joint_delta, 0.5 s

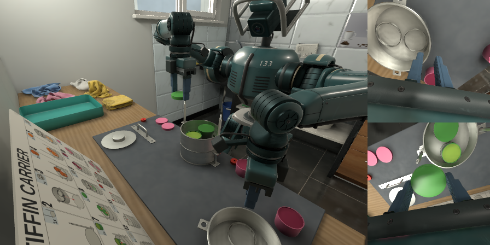R joints 120 24 -99 91 -62 94 -107, 440 -70 242, -1 0 -100, 12 99 -1, 63. L joints 109 44 -113 84 -75 83 -29, 526 273 109, 0 0 -100, -90 -43 0, 22. Torso joints 345. Base. Camera 815 368 433, -59 -66 -47, -75 66 1

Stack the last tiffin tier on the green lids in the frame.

R424395482483442416507490 L501500500500501501500500 B500500500
